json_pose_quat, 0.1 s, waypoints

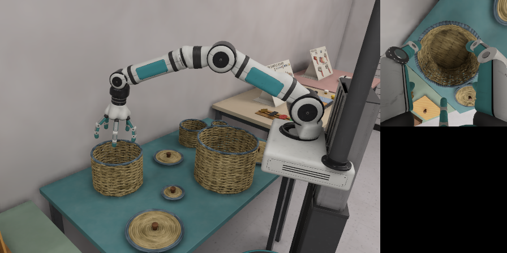R 789 125 1011, 12 2 -99, -89 44 -10, 141, tips 0 -79 147, 75 -24 146, 46 64 147, -46 64 147, -74 -24 146. Base. Camera 133 1133 1621, 28 -86 -43, -94 -33 7
{"arm": {"position": [0.789, 0.125, 1.011], "rotation": [0.057, -0.526, 0.848, -0.024], "gripper": 0.141, "thumb": [0.000, -0.079, 0.147], "index": [0.075, -0.024, 0.146], "middle": [0.046, 0.064, 0.147], "ring": [-0.046, 0.064, 0.147], "little": [-0.074, -0.024, 0.146]}, "base": [0.000, 0.000, 0.000]}

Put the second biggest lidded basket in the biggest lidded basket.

{"arm": {"position": [0.791, 0.126, 0.994], "rotation": [0.073, -0.526, 0.847, -0.030], "gripper": 0.149, "thumb": [0.000, -0.084, 0.147], "index": [0.080, -0.026, 0.146], "middle": [0.050, 0.068, 0.147], "ring": [-0.050, 0.068, 0.147], "little": [-0.080, -0.026, 0.146]}, "base": [0.001, 0.000, 0.000]}
